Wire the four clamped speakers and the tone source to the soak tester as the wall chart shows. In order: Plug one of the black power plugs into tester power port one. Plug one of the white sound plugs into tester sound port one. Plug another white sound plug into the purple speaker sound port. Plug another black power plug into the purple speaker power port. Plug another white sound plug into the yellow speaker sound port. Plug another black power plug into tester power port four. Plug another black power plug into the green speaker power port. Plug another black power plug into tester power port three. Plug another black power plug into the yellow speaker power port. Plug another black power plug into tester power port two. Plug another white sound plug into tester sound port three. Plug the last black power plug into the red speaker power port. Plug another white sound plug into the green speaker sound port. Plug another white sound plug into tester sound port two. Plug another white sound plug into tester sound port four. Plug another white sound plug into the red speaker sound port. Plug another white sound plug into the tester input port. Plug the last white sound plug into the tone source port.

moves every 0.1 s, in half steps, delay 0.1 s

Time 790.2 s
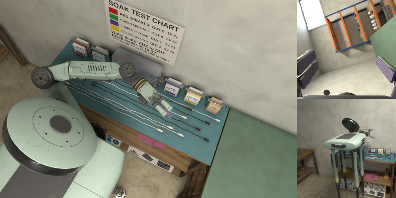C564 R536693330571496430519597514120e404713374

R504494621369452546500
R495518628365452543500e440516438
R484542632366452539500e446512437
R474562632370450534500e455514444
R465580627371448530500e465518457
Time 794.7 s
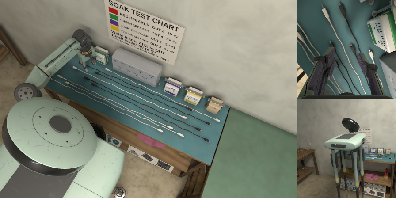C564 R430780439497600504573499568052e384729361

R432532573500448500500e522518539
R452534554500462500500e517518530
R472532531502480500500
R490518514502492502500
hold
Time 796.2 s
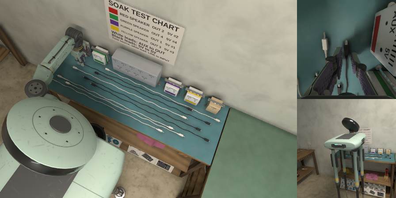C564 R415799455496600501541501591020e387739369

Re500496498
hold
R500500500500500500480
hold
hold
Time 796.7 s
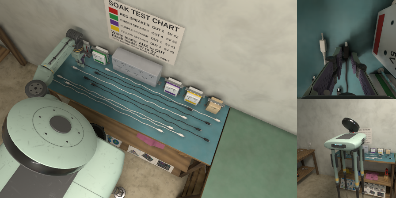C564 R415801455496600501541501591018e387740369

hold
hold
hold
hold
hold
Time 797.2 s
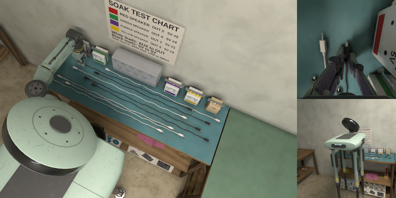C564 R415801455496600501541501591010e387740369

hold
hold
R506480497
R513458494500504500500
R528436486502520500500
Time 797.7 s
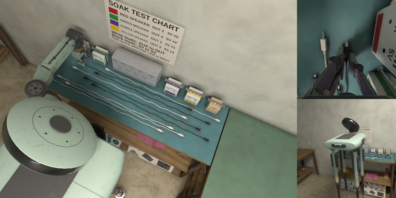C564 R415799455496600501541501591010e387739369

R545422479500538500500e505460493
R560412471500554500500e507454493
R573406464500568500500e509456493
R580418457498574500500e510466497
R588438454498574500500e510476502
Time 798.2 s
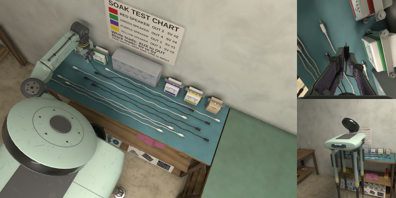C564 R430777447497600504577500564010e388729367

R594474453498574498500e507494507
R598508453498574498500e506512513
R596540455498574498500e507528521
R593562458500574500500e508542527
R583570463500570500500e508544527
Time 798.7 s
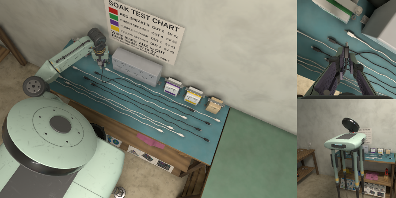C564 R454777435499600504600500502010e390729369

R576568468500566498500e512542528
R556548485500546498500
R541532502500528498500
R523514517500512500500
R513508520
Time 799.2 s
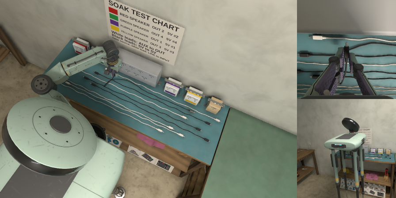C564 R470790430502600504591500459010e394738376

R508504515
hold
hold
hold
hold
